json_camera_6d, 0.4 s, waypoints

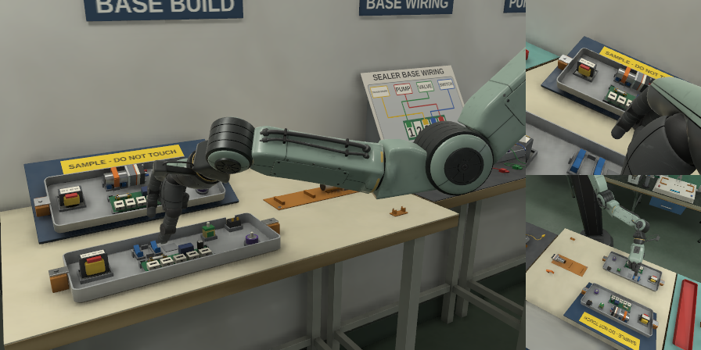R -197 87 896, -34 86 39, -44 -51 74, 39, tips 19 16 149, 20 96 150, 8 52 90, -13 48 79. Base. Camera 439, -2 -95 -31
{"arm": {"position": [-0.197, 0.087, 0.896], "rotation": [-0.830, -0.082, -0.551, -0.440, -0.509, 0.739], "gripper": 0.039, "thumb": [0.019, 0.016, 0.149], "index": [0.020, 0.096, 0.150], "middle": [0.008, 0.052, 0.090], "ring": [-0.013, 0.048, 0.079]}, "base": [0.000, 0.000, 0.000]}

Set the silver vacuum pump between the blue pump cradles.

{"arm": {"position": [-0.083, 0.045, 0.983], "rotation": [-0.793, -0.208, -0.572, -0.441, -0.452, 0.776], "gripper": 0.045, "thumb": [0.019, 0.012, 0.149], "index": [0.020, 0.100, 0.150], "middle": [0.007, 0.052, 0.090], "ring": [-0.013, 0.048, 0.079]}, "base": [0.000, 0.000, 0.000]}
